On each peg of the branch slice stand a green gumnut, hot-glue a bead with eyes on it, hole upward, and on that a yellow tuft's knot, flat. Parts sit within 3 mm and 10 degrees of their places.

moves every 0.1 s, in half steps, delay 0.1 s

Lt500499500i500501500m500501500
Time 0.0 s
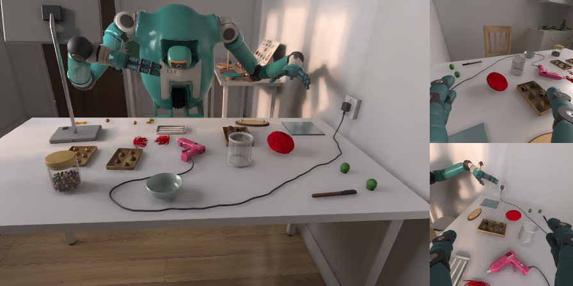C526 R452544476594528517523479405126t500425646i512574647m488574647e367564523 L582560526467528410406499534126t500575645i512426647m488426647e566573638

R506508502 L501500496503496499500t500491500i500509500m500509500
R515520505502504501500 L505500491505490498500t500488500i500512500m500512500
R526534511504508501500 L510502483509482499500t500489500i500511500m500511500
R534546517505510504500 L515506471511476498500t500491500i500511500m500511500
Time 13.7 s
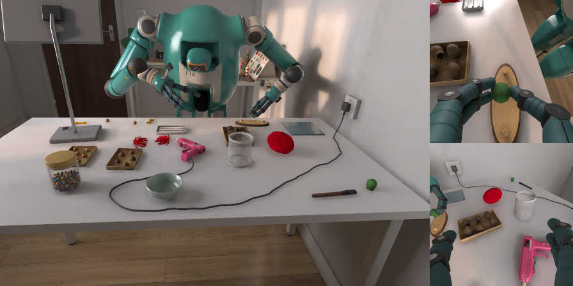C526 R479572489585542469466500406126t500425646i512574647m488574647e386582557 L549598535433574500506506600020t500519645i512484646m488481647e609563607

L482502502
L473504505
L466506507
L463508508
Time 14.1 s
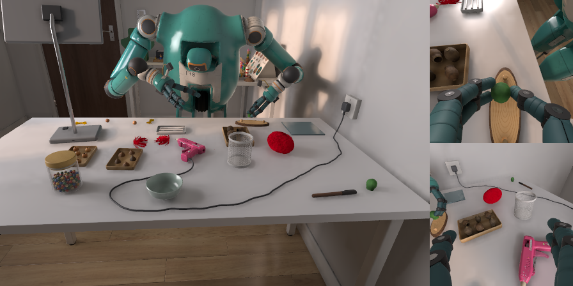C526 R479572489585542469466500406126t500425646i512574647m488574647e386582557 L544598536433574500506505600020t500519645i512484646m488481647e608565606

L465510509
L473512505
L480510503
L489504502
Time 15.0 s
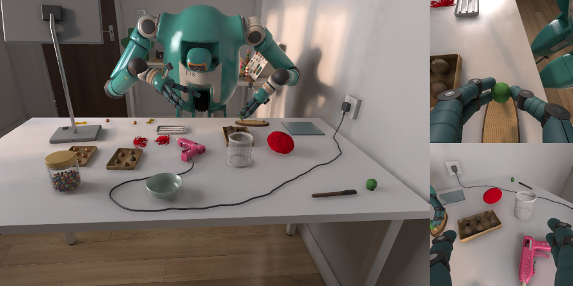C526 R479572489585542469466500406126t500425646i512574647m488574647e386582557 L537601538433574500506506600020t500519645i512484646m488481647e606568606

L500510500
L500510500
L500508500
L500508500
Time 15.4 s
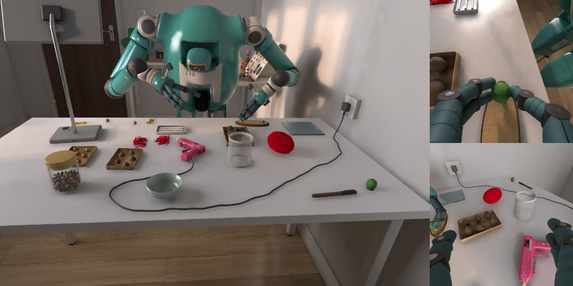C526 R479572489585542469466500406126t500425646i512574647m488574647e386582557 L537603538433574500506505600020t500519645i512484646m488481647e605568606

L500510500
L500510500
L500508500
hold
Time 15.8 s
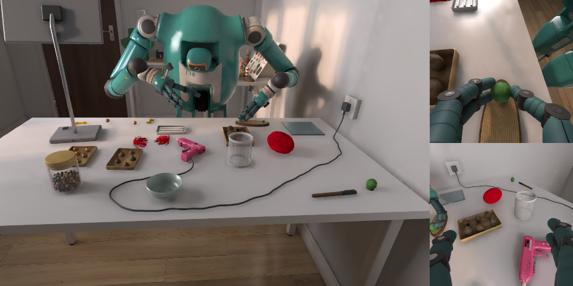C526 R479572489585542469466500406126t500425646i512574647m488574647e386582557 L537605538433574500506505600020t500519645i512484646m488481647e605568607

hold
Lt500496499i500503499m500503499
Lt500499500i500501500m500501500
Lt500501500i500499500m500499500
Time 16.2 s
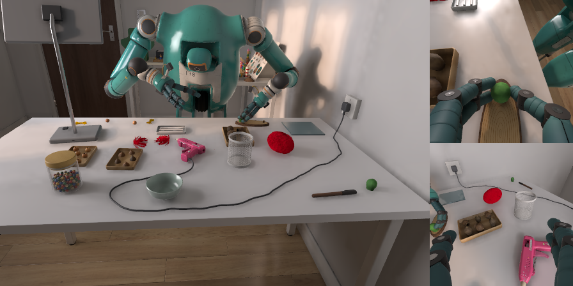C526 R479572489585542469466500406126t500425646i512574647m488574647e386582557 L537605538433574500506506600020t500520645i512484646m488481647e605568607

Lt500502500i500498500m500498500
Lt500503500i500496500m500496500
Lt500504500i500495500m500495500
Lt500510500i500488500m500488500
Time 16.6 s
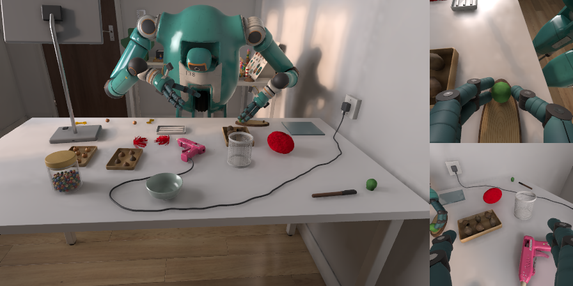C526 R479572489585542469466500406126t500425646i512574647m488574647e386582557 L537605538433574500506506600025t500522645i512481647m488479647e605568607

Lt500508500m500488500
L498498499m500493500
Lm500498500
L500500500m500501500
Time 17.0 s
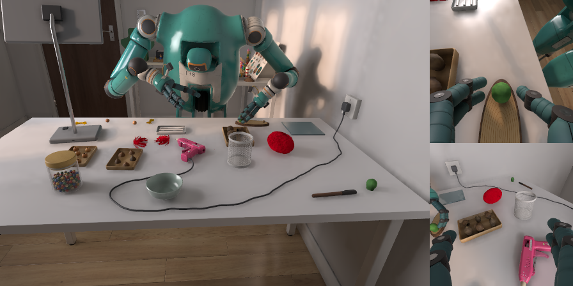C526 R479572489585542469466500406126t500425646i512574647m488574647e386582557 L537605538433574500506505600044t500531645i512471647m488469647e605568607

hold
L500498500m500501500
L500492500
L503486499
L511478500
L520470499e510488501
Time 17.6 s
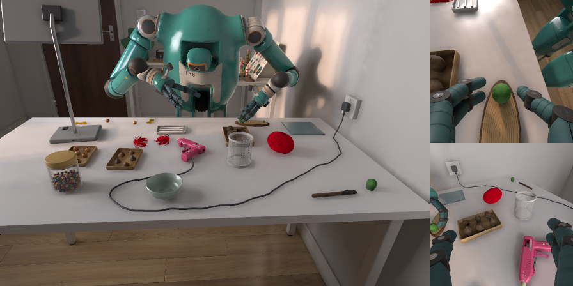C526 R479572489585542469466500406126t500425646i512574647m488574647e386582557 L537603538433574500506506600044t500531645i512470647m488470647e606567606

L530466498e512484502
L534468499
L529476497
L522484499
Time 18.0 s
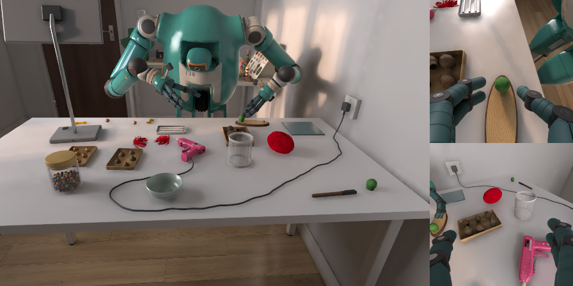C526 R479572489585542469466500406126t500425646i512574647m488574647e386582557 L543597537433574500506506600044t500531645i512470647m488470647e608564607

L513492500
hold
hold
hold
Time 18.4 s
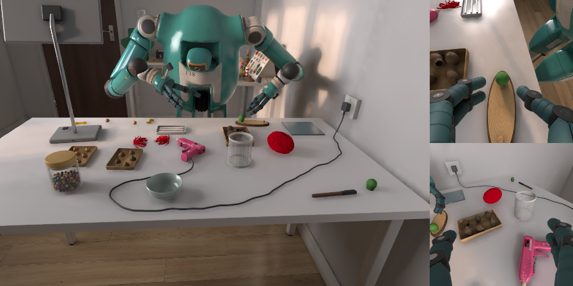C526 R479572489585542469466500406126t500425646i512574647m488574647e386582557 L546595537433574500506505600044t500531645i512470647m488470647e610562607

L507502498499494502500
L519502494501486504500
L535504485500476506500
L547506470499468508500
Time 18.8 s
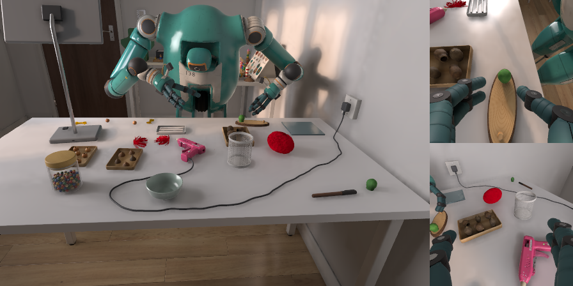C526 R479572489585542469466500406126t500425646i512574647m488574647e386582557 L550595535431572493496506600044t500531645i512470647m488470647e608562612

L554506451500466506500
L558506434501466504500
L559506423499466502500
L558504421497468501500
